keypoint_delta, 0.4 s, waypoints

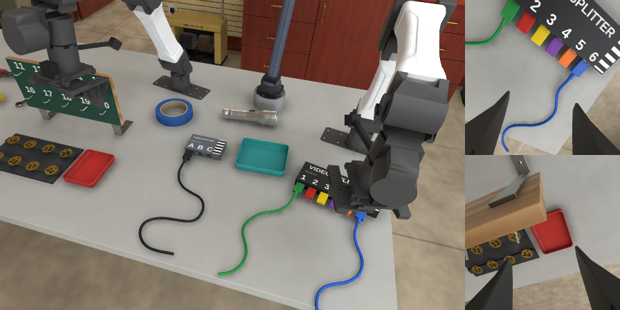R -327 449 652, -8 99 -14, 90 1 -43, 75. L 246 500 423, -6 100 5, 100 6 -5, 75. Camera 1419, 2 69 72, 100 -2 0

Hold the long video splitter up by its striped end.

R568467483477486459476488456 L550515518476500554494498464
